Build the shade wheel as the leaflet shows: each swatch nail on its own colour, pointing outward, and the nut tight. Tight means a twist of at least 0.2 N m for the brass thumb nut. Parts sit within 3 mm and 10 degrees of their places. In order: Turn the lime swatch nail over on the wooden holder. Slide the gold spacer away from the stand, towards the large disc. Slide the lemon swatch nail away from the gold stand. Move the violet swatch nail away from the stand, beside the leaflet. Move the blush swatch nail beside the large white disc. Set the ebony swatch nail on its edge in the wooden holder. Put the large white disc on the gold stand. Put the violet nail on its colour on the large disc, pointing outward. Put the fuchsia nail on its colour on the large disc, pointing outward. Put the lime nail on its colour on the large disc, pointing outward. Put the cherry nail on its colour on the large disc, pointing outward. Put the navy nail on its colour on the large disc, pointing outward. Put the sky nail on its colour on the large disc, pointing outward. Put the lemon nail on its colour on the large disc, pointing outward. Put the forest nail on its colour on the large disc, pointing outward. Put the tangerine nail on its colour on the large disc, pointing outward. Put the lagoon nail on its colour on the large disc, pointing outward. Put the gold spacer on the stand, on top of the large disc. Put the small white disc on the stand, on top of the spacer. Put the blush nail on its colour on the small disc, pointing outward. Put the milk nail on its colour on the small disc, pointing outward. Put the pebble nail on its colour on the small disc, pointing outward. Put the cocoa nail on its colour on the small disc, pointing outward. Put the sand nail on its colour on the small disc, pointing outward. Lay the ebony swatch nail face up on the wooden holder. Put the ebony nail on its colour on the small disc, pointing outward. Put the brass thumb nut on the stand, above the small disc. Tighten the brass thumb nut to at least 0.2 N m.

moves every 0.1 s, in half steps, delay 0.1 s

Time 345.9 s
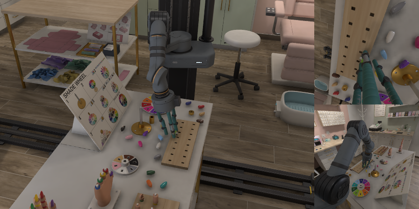C535 R522739545524597493431512429040e506628594

hold
hold
hold
R500492500499500502500
R500482500500500506500
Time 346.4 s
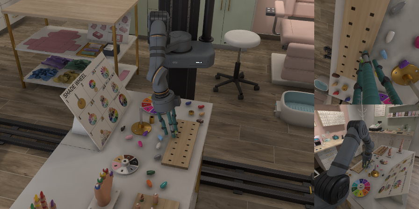C535 R522739545523597493430512429039e506628594

R504474500497496514500
R507474499495494522500
R512482498495492528500
R512492496495490535500
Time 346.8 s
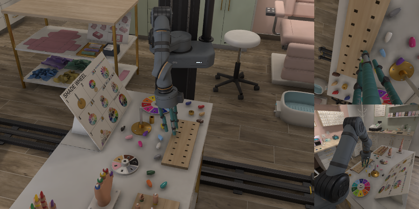C535 R522734545512599491432502427039e513622597

R513498494493490538500e564494502
R514500497493490538500
R512498496495490539500
R513498494496490537500
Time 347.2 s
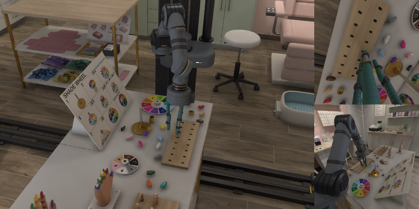C535 R525734545487598487439482423039e527622597

R513500494497490540500
R512500498497490540500
R512498496497490540500
R512498496497490540500
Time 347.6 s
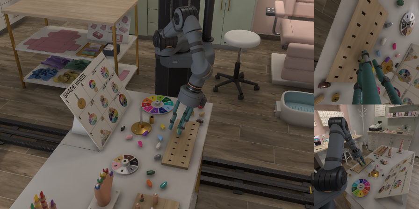C535 R528733544462591483453465419039e541625595

R515496495497492540500
R515496495499492539500
R514496497499492539500
R512498496499492539500
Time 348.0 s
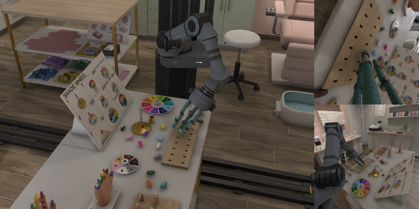C535 R531732543437575479471453417039e556633592

R514498497501492539500
R514496497501494539500
R516496498501494539500
R516496498501494539500
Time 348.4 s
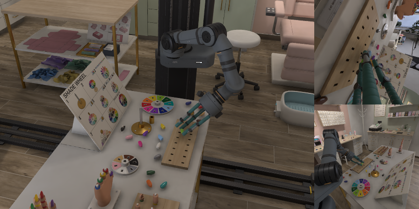C535 R533732542422558477487449415039e571645589

R514496497501496539500
R514498497502496538500
R513504499504496534500
R512510498502498527500
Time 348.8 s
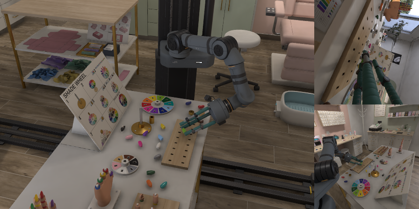C535 R537731542409534476504449414039e583660587

R506514500501498518500
R502514501501498509500
R500508500
hold
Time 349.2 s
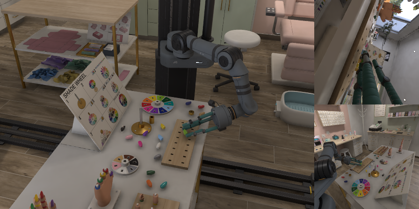C535 R538734542406524475511451413039e587668586

hold
hold
R500502500
R500504500
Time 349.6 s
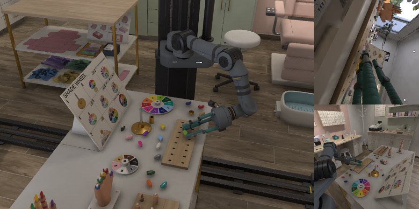C535 R538734542406524475511451413039e586667586

R500506500
R500506500
R500504500
R500504500
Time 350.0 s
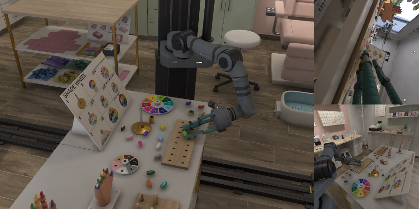C535 R538735542406524475511451413039e587668586

R500506500
R500506500
R500500500
hold
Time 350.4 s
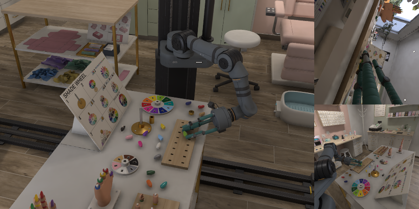C535 R538736542406524475511451413039e587669586

hold
hold
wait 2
R500500500500500500513
hold
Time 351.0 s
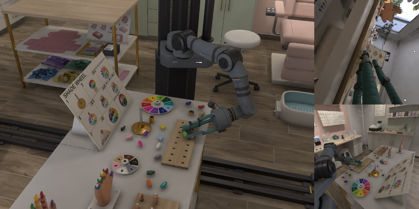C535 R538736542406524475511451413040e587669586

hold
hold
hold
R506498500
